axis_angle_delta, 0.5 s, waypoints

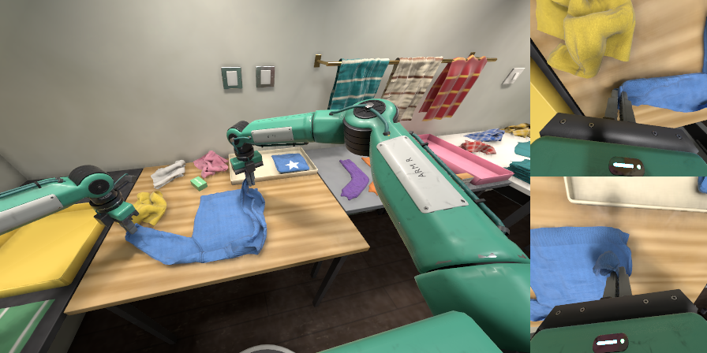R 683 -74 877, -6 -12 -99, 22 -97 10, 3. L 572 346 839, 0 -1 -100, -52 -85 0, 5. Base. Head -12 38. Camera 140 -16 1341, 76 -16 -62, -21 -98 0

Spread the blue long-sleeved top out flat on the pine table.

right position: -1.3 -5.5 0.7; rotation: 0.20 -0.03 0.98 20.1; gripper: 0.5
left position: 0.0 0.0 0.0; rotation: 0.68 -0.16 0.71 0.1; gripper: 0.3
base: 0.0 0.0 0.0
